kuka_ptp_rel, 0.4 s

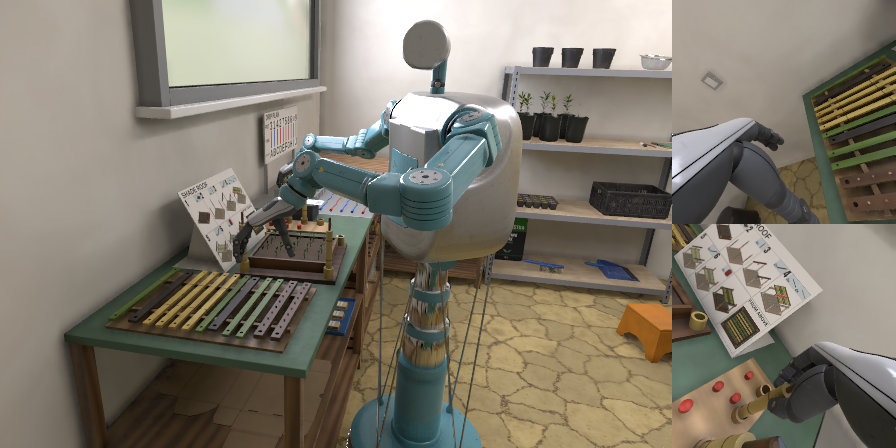R joints 5 62 23 47 80 -61 -50, 345 -727 958, 0 -1 -100, 100 -9 0, 15, tips 16 33 124, 22 63 126, 4 64 125. L joints 70 49 -74 111 43 -75 63, 515 211 1052, 0 0 -100, -100 0 0, 96, tips 15 12 123, 21 -106 124, 4 -106 125. Torso joints 417. Base. Camera 584 1203 1456, -22 -92 -32, -98 22 3

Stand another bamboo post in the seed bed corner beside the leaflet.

R: PTP_REL {A1 0.05, A2 0.00, A3 -0.03, A4 -0.05, A5 0.00, A6 0.00, A7 -0.03}
R: GRIP(0.0)
R: SET_thumb({thumb_x -0.1, thumb_y 7.9, thumb_z -1.4})
R: SET_index({index_x -0.6, index_y -4.7, index_z -1.6})
R: SET_middle({middle_x -0.1, middle_y -4.3, middle_z -0.6})
